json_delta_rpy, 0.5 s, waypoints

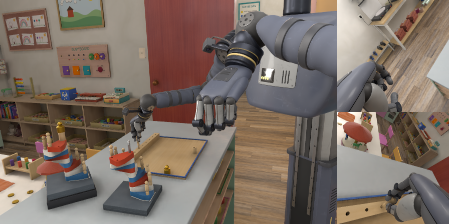R 303 -617 90, 0 -1 -100, 4 -100 1, 2, tips 15 37 124, 25 53 126, 6 55 125, -10 40 64, -21 39 58. L 453 114 353, 0 0 -100, -98 -18 0, 9, tips 18 -30 106, 18 -64 107, 7 -44 74, -10 -40 66, -22 -39 59. Base. Camera 782 494 541, -49 -83 -26, -85 52 -5

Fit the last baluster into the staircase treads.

{"right": {"position": {"x": 30.2, "y": 41.8, "z": 99.1}, "rotation": {"roll": -0.1, "pitch": -0.2, "yaw": 9.6}, "grip": 0.00, "thumb": {"thumb_x": 1.0, "thumb_y": 10.5, "thumb_z": -3.0}, "index": {"index_x": -2.3, "index_y": -6.1, "index_z": -1.8}, "middle": {"middle_x": 0.2, "middle_y": -4.7, "middle_z": -1.6}, "ring": {"ring_x": 0.1, "ring_y": -0.2, "ring_z": -5.5}, "little": {"little_x": 1.2, "little_y": 0.0, "little_z": -3.5}}, "left": {"position": {"x": -0.1, "y": 0.3, "z": 0.1}, "thumb": {"thumb_x": 0.0, "thumb_y": 0.3, "thumb_z": 0.0}, "index": {"index_x": -0.1, "index_y": 0.1, "index_z": -0.2}, "middle": {"middle_x": 0.0, "middle_y": -0.2, "middle_z": -0.2}, "ring": {"ring_x": -0.1, "ring_y": 0.0, "ring_z": -0.2}, "little": {"little_x": 0.4, "little_y": -0.5, "little_z": -0.3}}}
